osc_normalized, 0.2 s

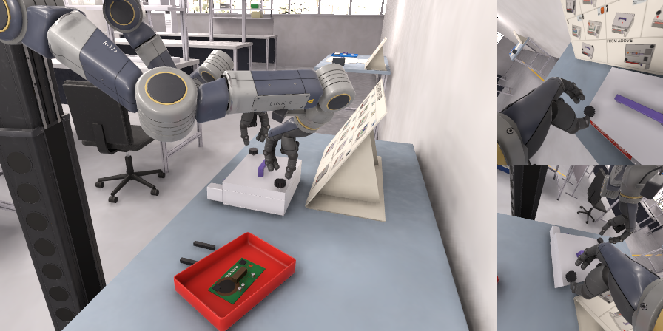R 534 -90 118, -1 0 -100, -62 78 1, 36, tips 14 21 124, 24 72 126, 6 72 125, -10 40 66, -22 39 60. L 460 109 119, 0 0 -100, -71 -71 0, 36, tips 15 -21 124, 24 -72 125, 7 -73 125, -10 -40 66, -22 -39 59. Base. Camera 504 -794 447, -6 91 -42, 100 7 1

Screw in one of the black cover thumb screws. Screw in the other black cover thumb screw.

[0.001, 0.000, 0.001, -0.003, -0.002, 0.004, 0.24, 0.000, 0.000, 0.000, 0.000, 0.000, 0.000, 0.000, 0.000, 0.000, 0.000, 0.000, 0.000, 0.000, 0.000, 0.000, -0.001, -0.003, 0.001, 0.000, 0.000, 0.000, 0.25, 0.000, 0.000, 0.000, 0.000, 0.000, 0.000, 0.000, 0.000, 0.000, 0.000, 0.000, 0.000, 0.000, 0.000, 0.000, 0.000, 0.000, 0.000]
